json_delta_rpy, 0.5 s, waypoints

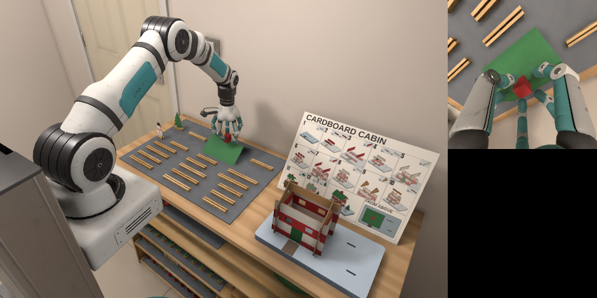R 717 68 892, 0 0 -100, 100 -7 0, 45, tips 0 -27 147, 41 -13 147, 19 26 147, -19 26 147, -41 -13 147. Base. Camera -161 -499 1577, 67 45 -59, 55 -84 -1

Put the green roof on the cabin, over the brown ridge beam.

{"arm": {"position": {"x": 0.3, "y": 0.3, "z": -2.9}, "grip": 0.20, "thumb": {"thumb_x": 0.0, "thumb_y": 8.0, "thumb_z": 0.0}, "index": {"index_x": -0.3, "index_y": 0.1, "index_z": -0.1}, "middle": {"middle_x": -3.0, "middle_y": -5.0, "middle_z": 1.0}, "ring": {"ring_x": 3.0, "ring_y": -5.0, "ring_z": 1.0}, "little": {"little_x": 0.3, "little_y": 0.1, "little_z": -0.1}}, "base": {"forward": -0.2, "left": 0.0, "turn_left": 0.0}}
